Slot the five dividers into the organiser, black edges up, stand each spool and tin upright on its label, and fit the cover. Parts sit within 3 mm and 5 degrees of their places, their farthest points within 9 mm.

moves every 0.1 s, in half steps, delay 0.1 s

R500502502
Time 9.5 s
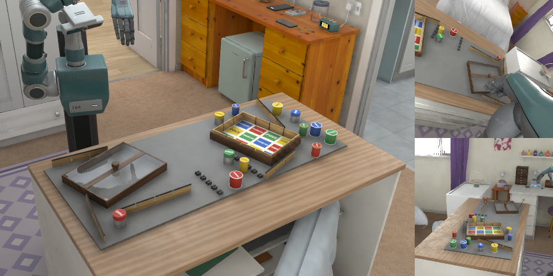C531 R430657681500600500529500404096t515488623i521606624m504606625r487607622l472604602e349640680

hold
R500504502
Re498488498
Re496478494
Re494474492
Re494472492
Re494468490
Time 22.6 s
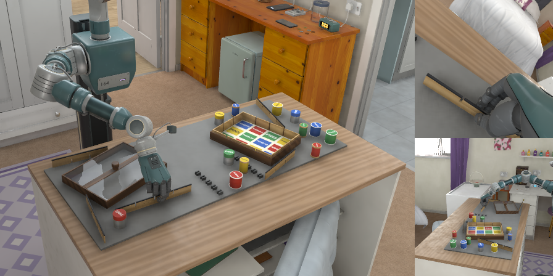C531 R469735546500600500553500415000t515540624i523554625m505554625r490540559l479540553e380668596

R502462504
R500454504
R500446502t501515495r500501499l500501499
R500442502
R500450504
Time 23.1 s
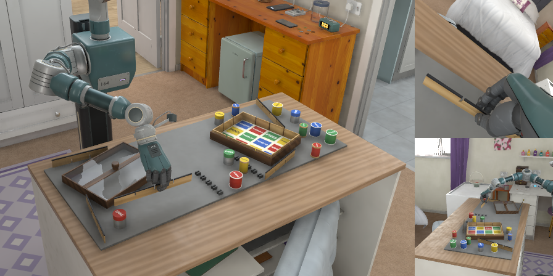C531 R470721546500600500554500416000t515540624i523554625m505554625r490542556l478542551e379663597

R500460504r499502499
R500478504
hold
hold
hold
B500502500
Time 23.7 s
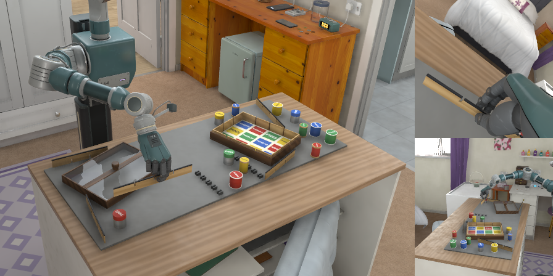C531 R470717546500600500554500416000t515540624i523554625m505554625r490543556l478542551e379660598

B500507500
R502500504 B500515500
B500524500
B500533500
B500541500
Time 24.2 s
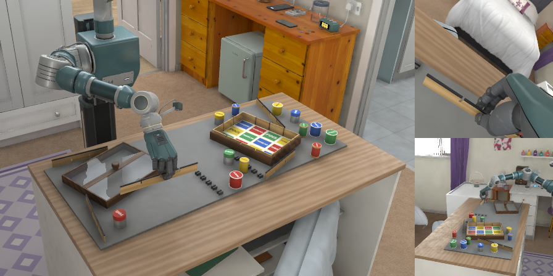C531 R477717551500600500554500416000t515540624i523554625m505554625r490543556l478542551e387660603

B500547499
B500552499
B500558499
B500563500
B501566500
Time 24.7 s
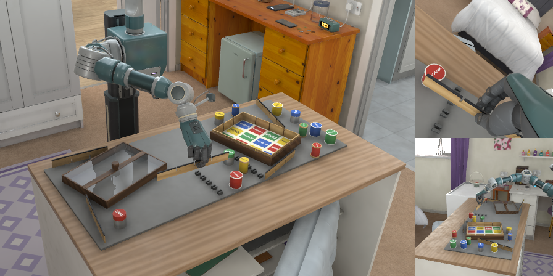C531 R504716569499600499554500416000t515540624i523554625m505554625r490543556l478542551e409661619

B501568499
B500570499
B500572500
B500572500
B500572500
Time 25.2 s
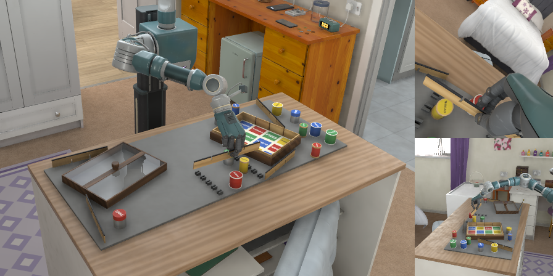C531 R533716588500600500553500415000t515540624i523554625m505554625r490543556l478542551e439661639

B500569499
B500565499
R520496514498500502500 B501560499
B500558501
B500553500
